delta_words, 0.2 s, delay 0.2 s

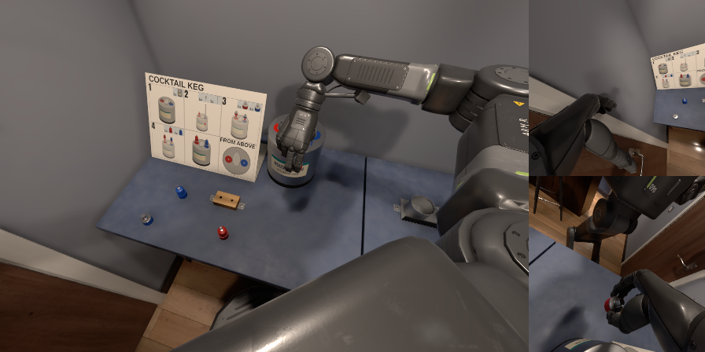R 85 443 360, -1 100 -1, -44 -1 -90, 24, tips 15 27 124, 24 65 125, 6 66 125, -10 42 56, -22 42 51. L -464 50 110, 0 100 0, 40 0 -92, 96, tips 15 12 123, 21 -106 124, 4 -106 125, -13 -107 122, -28 -104 102. Base. Head -23 54. Camera 662, 0 81 58, 100 0 0

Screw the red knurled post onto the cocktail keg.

R left 16 up 46 away 84 ccw 16 close 15t501513496i499494498m500493497r500500500l501499500 L left 1 away 1 tipaway 0 B500500500
